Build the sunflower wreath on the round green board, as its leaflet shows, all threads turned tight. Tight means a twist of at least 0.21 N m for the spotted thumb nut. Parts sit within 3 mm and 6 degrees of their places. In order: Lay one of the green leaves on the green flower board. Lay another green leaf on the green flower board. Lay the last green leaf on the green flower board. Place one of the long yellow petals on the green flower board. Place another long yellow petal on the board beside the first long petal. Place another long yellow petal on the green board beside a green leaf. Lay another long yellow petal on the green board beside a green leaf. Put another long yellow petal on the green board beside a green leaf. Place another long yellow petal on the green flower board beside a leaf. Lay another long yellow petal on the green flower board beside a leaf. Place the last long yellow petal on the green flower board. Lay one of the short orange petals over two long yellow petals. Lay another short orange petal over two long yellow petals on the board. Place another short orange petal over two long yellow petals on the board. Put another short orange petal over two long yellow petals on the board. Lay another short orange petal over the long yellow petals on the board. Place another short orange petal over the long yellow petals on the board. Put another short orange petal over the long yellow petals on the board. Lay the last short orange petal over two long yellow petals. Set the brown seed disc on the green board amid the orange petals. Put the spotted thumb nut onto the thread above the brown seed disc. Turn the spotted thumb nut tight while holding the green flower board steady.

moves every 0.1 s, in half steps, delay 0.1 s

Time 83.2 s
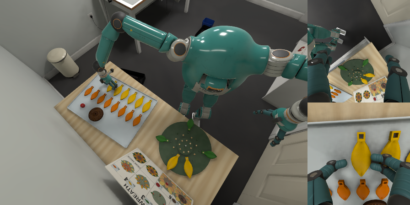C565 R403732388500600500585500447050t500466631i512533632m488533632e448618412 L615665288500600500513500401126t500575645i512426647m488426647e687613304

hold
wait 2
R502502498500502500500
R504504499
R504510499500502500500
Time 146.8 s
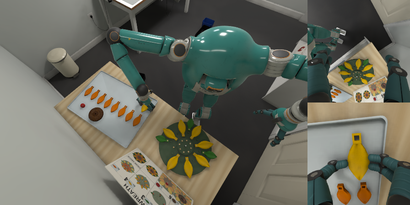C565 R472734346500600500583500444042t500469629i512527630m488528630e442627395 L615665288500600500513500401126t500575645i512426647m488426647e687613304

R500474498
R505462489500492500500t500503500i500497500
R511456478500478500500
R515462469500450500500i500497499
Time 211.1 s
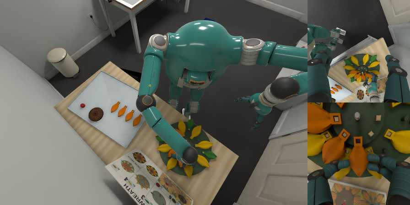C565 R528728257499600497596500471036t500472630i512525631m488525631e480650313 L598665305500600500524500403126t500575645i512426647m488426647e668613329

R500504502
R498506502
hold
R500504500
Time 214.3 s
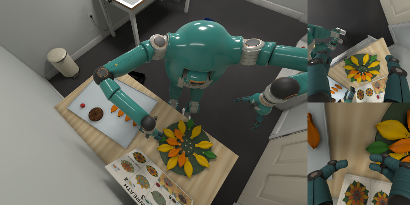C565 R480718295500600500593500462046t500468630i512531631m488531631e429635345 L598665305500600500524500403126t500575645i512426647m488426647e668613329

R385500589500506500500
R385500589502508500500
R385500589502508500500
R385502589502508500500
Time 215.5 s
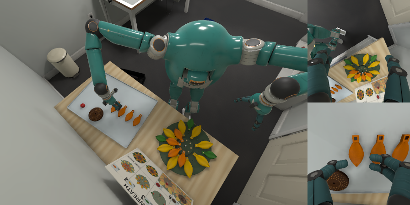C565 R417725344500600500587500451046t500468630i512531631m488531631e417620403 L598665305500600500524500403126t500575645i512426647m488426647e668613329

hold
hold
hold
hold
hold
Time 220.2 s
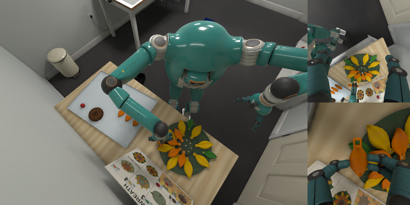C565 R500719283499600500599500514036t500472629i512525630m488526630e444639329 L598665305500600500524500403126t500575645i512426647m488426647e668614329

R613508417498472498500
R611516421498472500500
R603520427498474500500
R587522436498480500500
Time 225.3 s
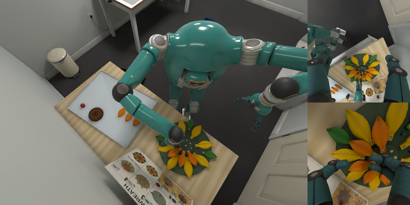C565 R511718281500600499598500520045t500468630i512531630m488531631e455639322 L598665305500600500524500403126t500575645i512426647m488426647e668613329

R383500580502532500500
R384500578502530500500e411476592
R381500579502530500500e419474603
R384500578502530500500e427476611
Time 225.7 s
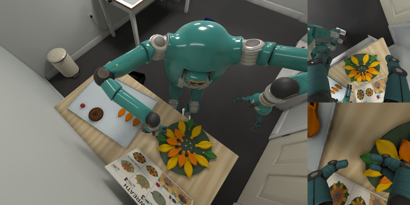C565 R485718298500600500600500497045t500468630i512531630m488531631e432635341 L598665305500600500524500403126t500575645i512426647m488426647e668614329

R384500578500532500500e438474619
R381502579500532500500
R384502578502530502500
R384510578502530502500
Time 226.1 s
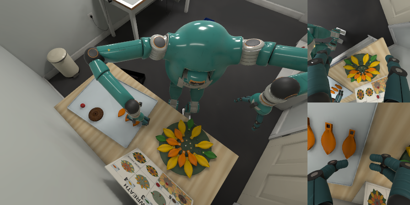C565 R460718315500600500596499473045t500468630i512531630m488531631e419630366 L598665305500600500524500403126t500575645i512426647m488426647e668613329

R388516575500530500500
R398522569500526500500
R413522558502522500500
R435522543502514500500
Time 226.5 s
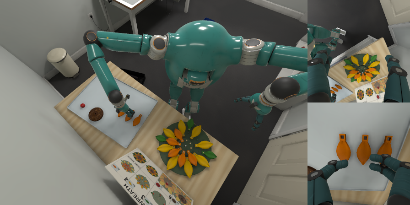C565 R437722330500600500589500454045t500468630i512531630m488531631e415625389 L598665305500600500524500403126t500575645i512426647m488426647e668613329

R456520529
R479514512
R493508503
R500504500
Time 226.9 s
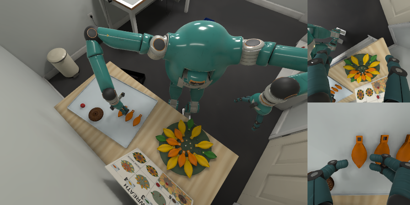C565 R429725336500600500587500450045t500468630i512531630m488531631e416623395 L598665305500600500524500403126t500575645i512426647m488426647e668613329

R502502500
hold
hold
hold
R502512498500504500500
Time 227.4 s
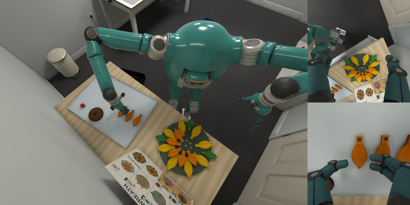C565 R430726336500600500587500451045t500468630i512531630m488531631e415623395 L598665305500600500524500403126t500575645i512426647m488426647e668613329

R502524498500510500500
R502528500
R500528500500504500500
R500526500
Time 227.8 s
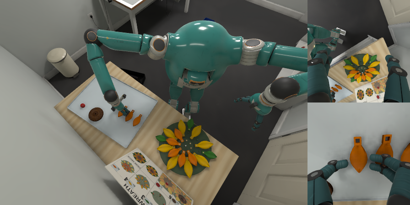C565 R430731336500600501585500447045t500468630i512531630m488531631e415625393 L598665305500600500524500403126t500575645i512426647m488426647e668613329

R500522500
R500512500
R500506502
R500506502500500502500
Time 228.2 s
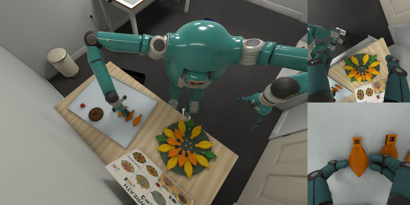C565 R430734335501600500584499446045t500468630i512531630m488530630e415626390 L598665305500600500524500403126t500575645i512426647m488426647e668613329

hold
hold
Rt500506500i500497501m500496501
Rt500507500i500496501
Ri500496501m500495501
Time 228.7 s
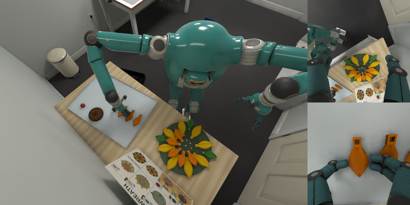C565 R430734335501600499584499446043t500470630i512530630m488530630e415626391 L598665305500600500524500403126t500575645i512426647m488426647e668613329

Rt500499499i500495500m500500499
Rt500500499i500499499m500498499
Rt500502498i500498499m500497499
Rt500503499
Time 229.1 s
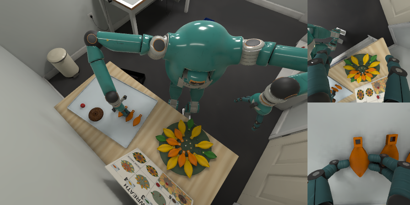C565 R430734335500600499584499446039t500471630i512527630m488528630e415626391 L598665305500600500524500403126t500575645i512426647m488426647e668613329

Rt500503499
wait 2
R500490500
R502474500
R512456492t500502500i500498500m500497500
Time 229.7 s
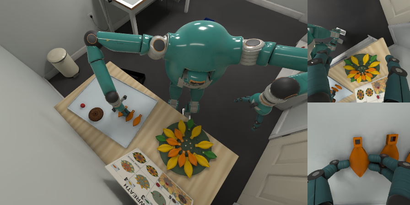C565 R430733336500600500584500446037t500473629i512527630m488527630e415626391 L598665305500600500524500403126t500575645i512426647m488426647e668613329

R528442486500498500500
R562444471502482500500
R590454455502466500500t500503499i500498499m500497499
R613474444500452500500e502518420
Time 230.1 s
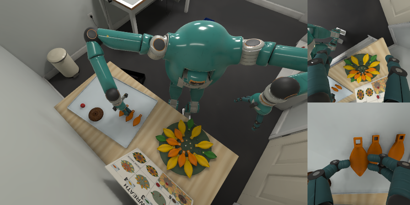C565 R437722332500600500587500451036t500473629i512526630m488527631e415624392 L598665305500600500524500403126t500575645i512426647m488426647e668613329

R627490439500446498500e510522392
R634498436500442498500
R634500436500442500500
R632498436500442500500
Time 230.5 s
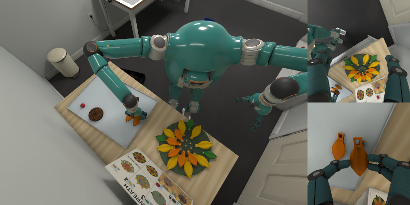C565 R463719320500600500599500487036t500473629i512526630m488527631e417629371 L598665305500600500524500403126t500575645i512426647m488426647e668614328

R631500438500442498500e567526370
R634502436500442498500e580522375
R632502436500444500500e590520385
R632500436498444500500e599520398
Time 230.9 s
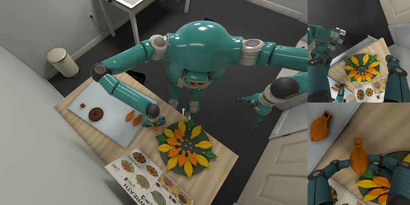C565 R491719306500600501595500530036t500473629i512526630m488527631e431635343 L598665305500600500524500403126t500575645i512426647m488426647e668614328

R634500436498442498500e609520410
R633500438500442498500e614520422
R631502438500444500500e622520432
R633502438498442500500e628520443
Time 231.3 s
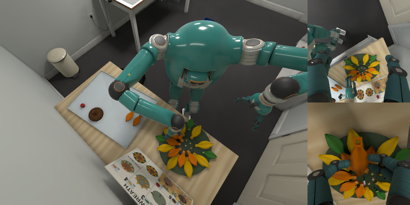C565 R520719293500600500574500567036t500473629i512526630m488526631e454639322 L598665305500600500524500403126t500575645i512426647m488426647e668613329

R629500437498444498500
R615516446498450498500
R592532457498460500500
R567532468498476500500
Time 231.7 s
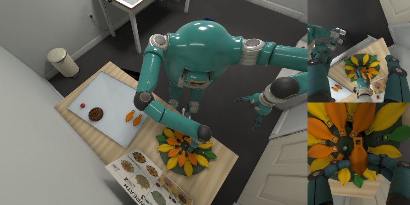C565 R547720280500600501542499591036t500473629i512526630m488526631e481644313 L598665305500600500524500403126t500575645i512426647m488426647e668613329

R544524477
R522516486
R505510495
hold
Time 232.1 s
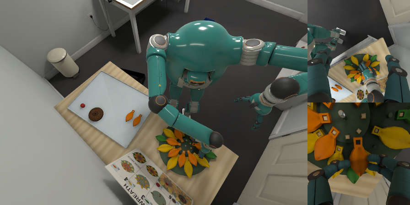C565 R558725275500600500532500595036t500473629i512526630m488526631e495649312 L598665305500600500524500403126t500575645i512426647m488426647e668613329

hold
hold
hold
hold
R490502490499498496500
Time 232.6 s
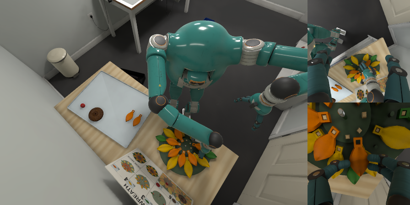C565 R557726275500600500532500595036t500473629i512526630m488526631e494649312 L598665305500600500524500403126t500575645i512426647m488426647e668613329

R480502479498496491500
R478502479496498491500
R485502484497498493500
R494508492499498496500
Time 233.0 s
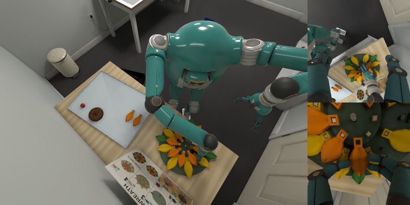C565 R554726271505600498531500595036t500473629i512526630m488526631e490650312 L597665305500600500524500403126t500575645i512426647m488426647e668613329

R499510496
R500510500
R500506502
R498506502
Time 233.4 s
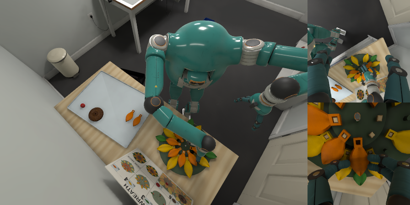C565 R554728271507600498530500595036t500473629i512526630m488526631e489651312 L598665305500600500524500403126t500575645i512426647m488426647e668613329

R498506498t500504498i500499500
R498504498
R500504500
hold
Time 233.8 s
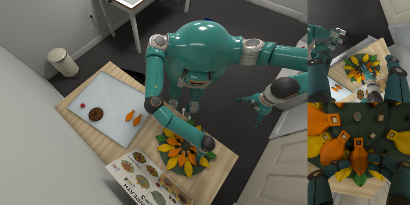C565 R554729271507600498530500595036t500474629i512526630m488527631e489652312 L598665305500600500524500403126t500575645i512426647m488426647e668613329

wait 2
Rt500502499i500498500m500497499
Rt500501500i500499500m500499500
Rt500499500i500501500m500501500
Rt500498500i500503500m500503500
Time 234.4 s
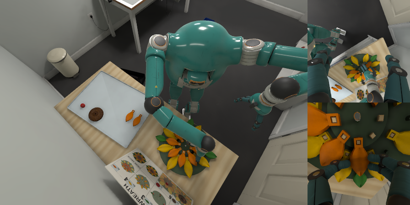C565 R554729271506600498530500595036t500473629i512526630m488527631e489652312 L598665305500600500524500403126t500575645i512426647m488426647e668613329

Rt500497500i500503500m500503500
Rt500497500
hold
Rt500498500
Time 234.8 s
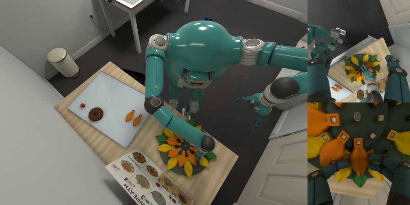C565 R554729271507600498530500595042t500470629i512529630m488530631e489652312 L598665305500600500524500403126t500575645i512426647m488426647e668613329

hold
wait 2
R500486500503500507500t500499501i500502501m500501500
R500472502505500513500
R490458508504502511500i500501500
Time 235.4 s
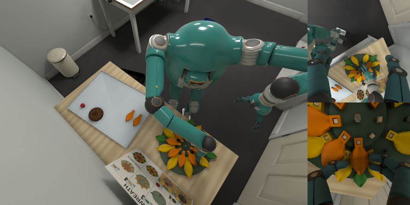C565 R553727271503600499530500595045t500469629i512530631m488530631e490651312 L597665305500600500524500403126t500575645i512426647m488426647e668613329

R470454516501506504500
R436460530500522500500
R407474548500542500500
R386488560500556500500
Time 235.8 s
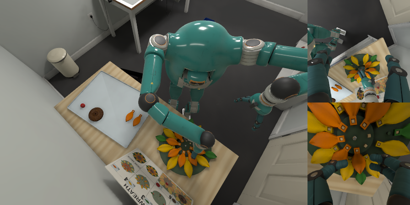C565 R544719276500600500541500591046t500468630i512531631m488531631e484645312 L598665305500600500524500403126t500575645i512426647m488426647e668613329

R375496564502562500500
R374500566502562500500e377476554
R374502566502562500500e382476565
R372502567502564500500e386480576
